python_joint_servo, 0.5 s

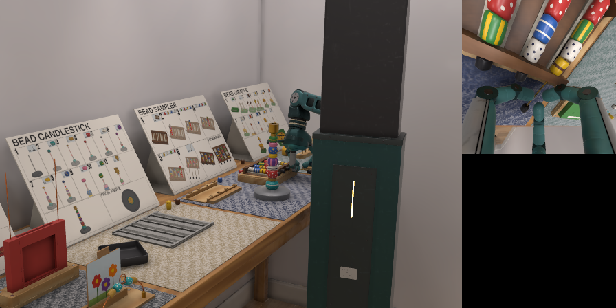R joints -54 4 89 19 -103 65, 280 260 34, 33 -4 -94, 93 -14 33, 17, tips 0 -17 136, 13 8 136, -15 9 137. Torso joints 799. Base. Camera -1734 -240 560, 91 34 -23, 36 -93 1
arm.servo_j([-0.937, 0.071, 1.562, 0.333, -1.791, 1.128])
arm.gripper.move(0.017)
arm.move_thumb(0.000, -0.017, 0.136)
arm.move_index(0.013, 0.008, 0.136)
arm.move_middle(-0.015, 0.009, 0.137)
torso.move(0.799)
base.move(0.000, 0.000, 0.000)

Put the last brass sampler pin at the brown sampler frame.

arm.servo_j([-0.939, 0.062, 1.618, 0.337, -1.835, 1.146])
arm.gripper.move(0.019)
arm.move_thumb(0.000, -0.017, 0.137)
arm.move_index(0.015, 0.009, 0.137)
